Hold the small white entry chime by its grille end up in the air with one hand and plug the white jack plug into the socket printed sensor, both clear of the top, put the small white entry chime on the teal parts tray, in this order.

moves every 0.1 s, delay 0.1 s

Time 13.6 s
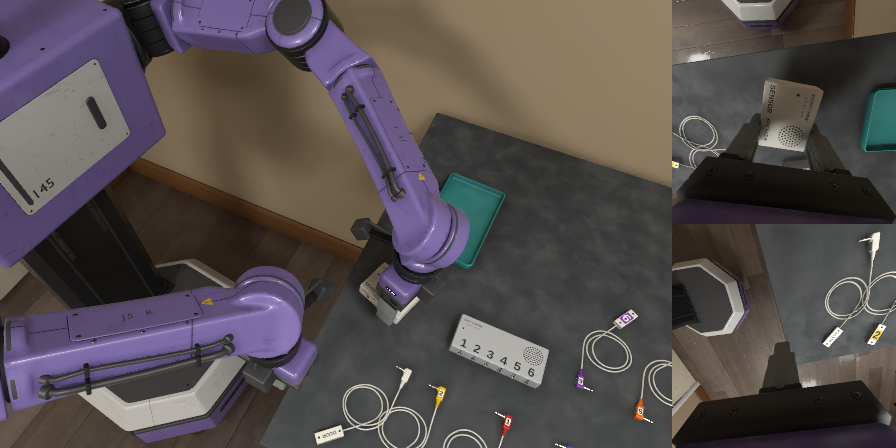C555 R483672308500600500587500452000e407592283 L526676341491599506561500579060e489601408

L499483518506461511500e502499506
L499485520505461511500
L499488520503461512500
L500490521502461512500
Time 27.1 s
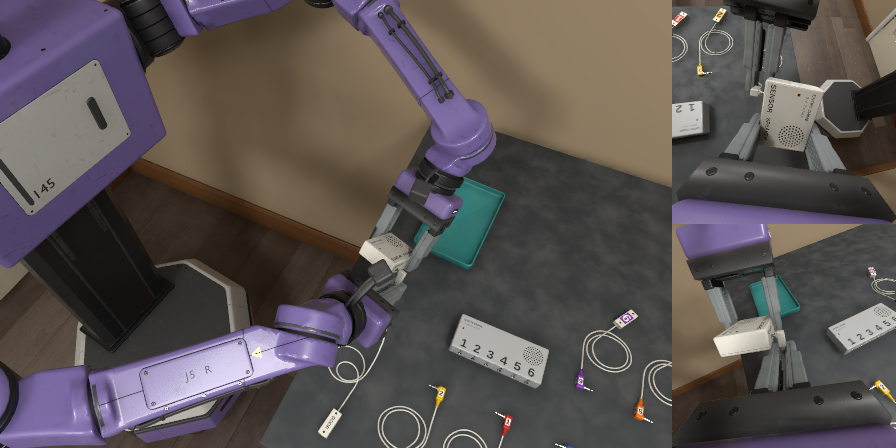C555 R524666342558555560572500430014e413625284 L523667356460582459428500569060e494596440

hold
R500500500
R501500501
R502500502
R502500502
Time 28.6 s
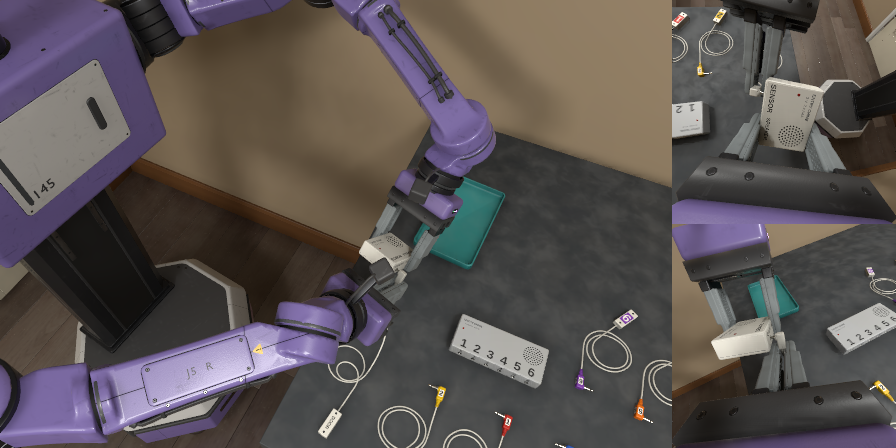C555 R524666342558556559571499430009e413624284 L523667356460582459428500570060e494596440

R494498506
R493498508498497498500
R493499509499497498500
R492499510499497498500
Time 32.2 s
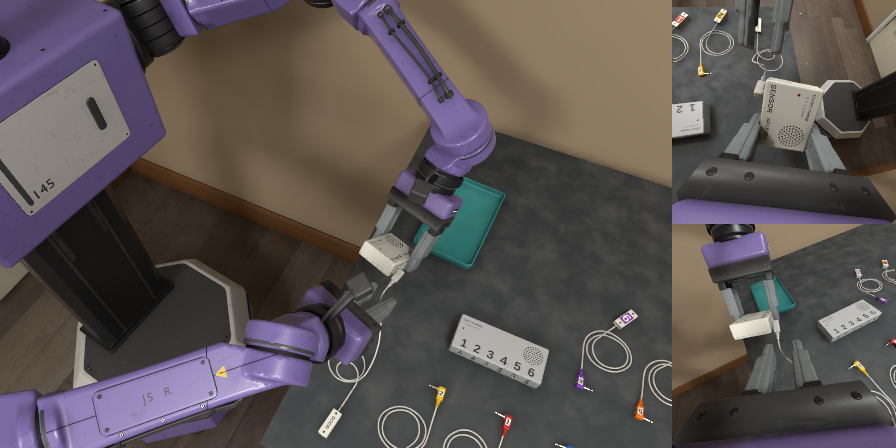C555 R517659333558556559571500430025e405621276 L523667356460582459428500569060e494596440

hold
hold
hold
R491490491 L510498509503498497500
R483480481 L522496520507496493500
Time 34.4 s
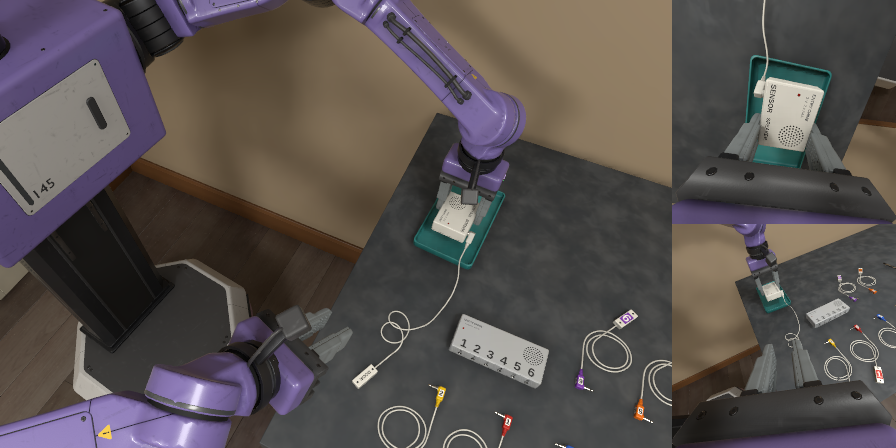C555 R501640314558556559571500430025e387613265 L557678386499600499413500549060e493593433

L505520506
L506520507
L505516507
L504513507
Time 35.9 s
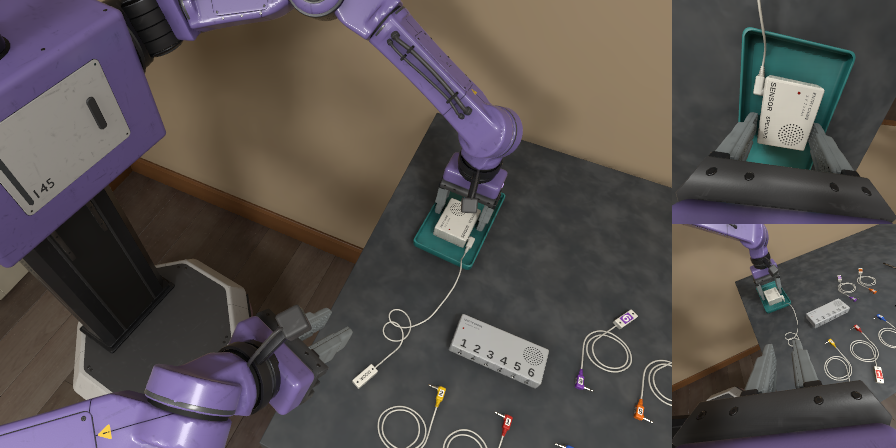C555 R501640314558556559571500430025e387613265 L559687390500600500413500549072e495598432

L500468500e496485507
L499455500e494479509
L499445500e492475508
L499442500e492476506
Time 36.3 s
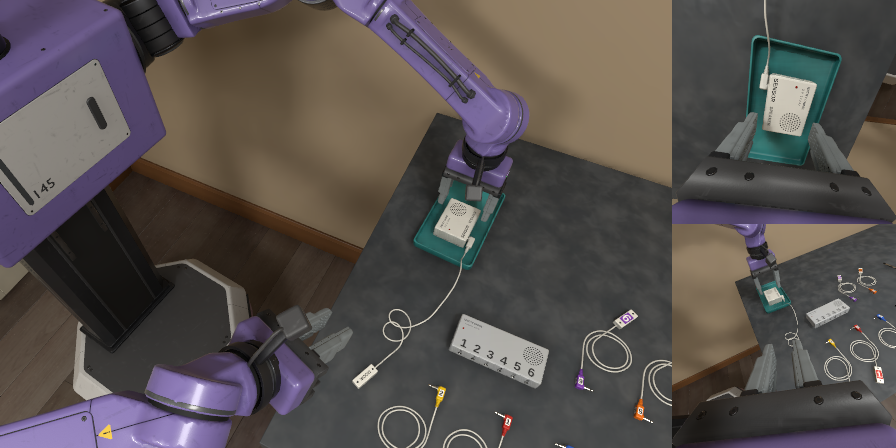C555 R501640314558556559571500430025e387613265 L559675390501600500412500548072e493593434

L499449500e493480504
L500459499e494485502
L500474500
hold
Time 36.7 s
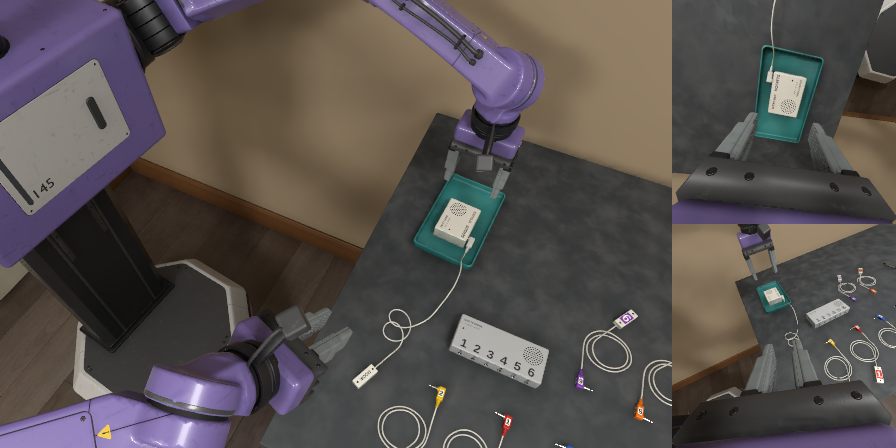C555 R501640314558556559571500430025e387613265 L559661390500600500413500549072e491587435

hold
hold
hold
hold
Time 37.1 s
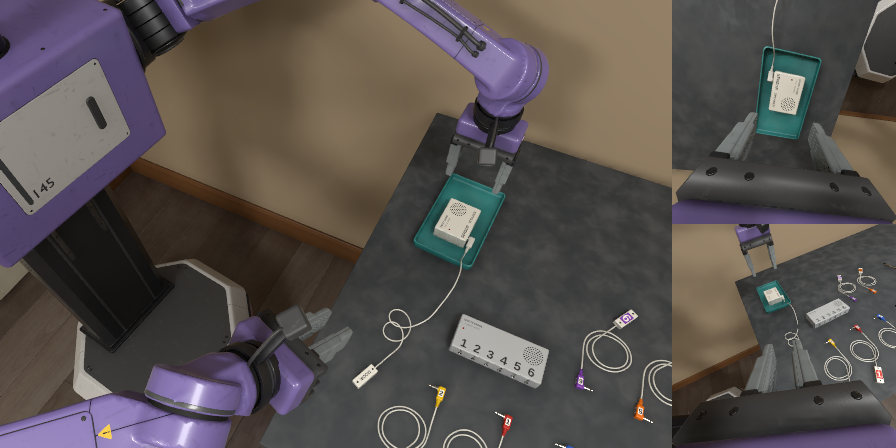C555 R501640314558556559571500430025e387613265 L559660390500600500413500549072e491587435

hold
hold
hold
hold
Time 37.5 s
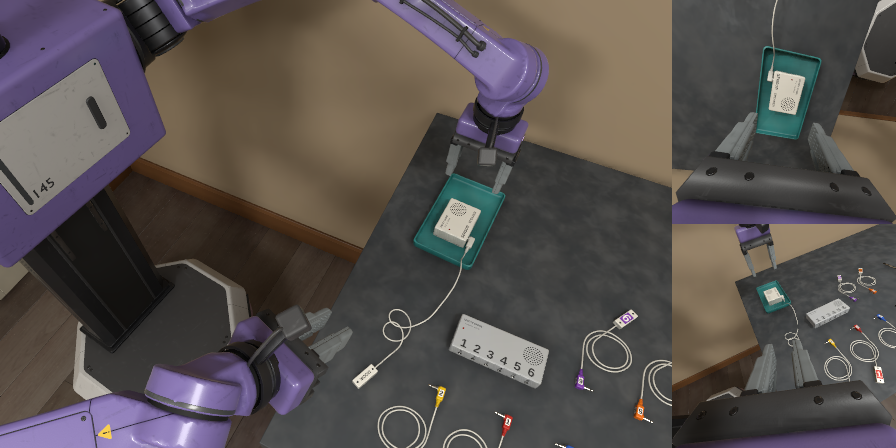C555 R501640314558556559571500430025e387613265 L559660390500600500413500549072e491587435

hold
hold
hold
hold
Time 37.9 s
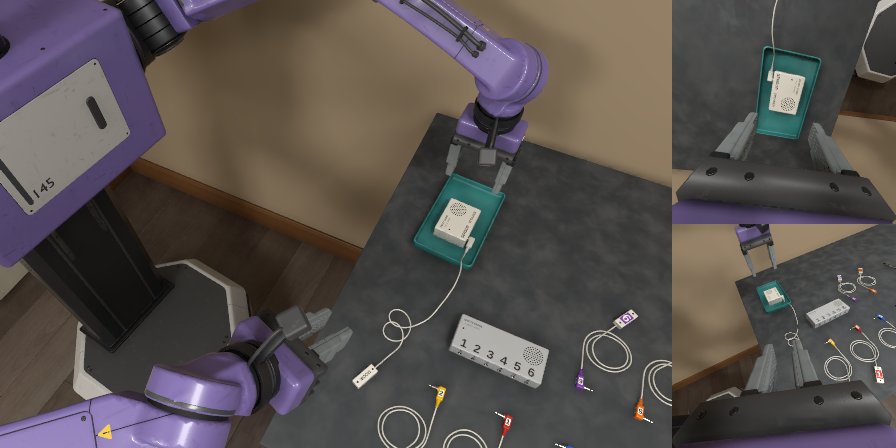C555 R501640314558556559571500430025e387613265 L559660390500600500413500549072e491587435

done
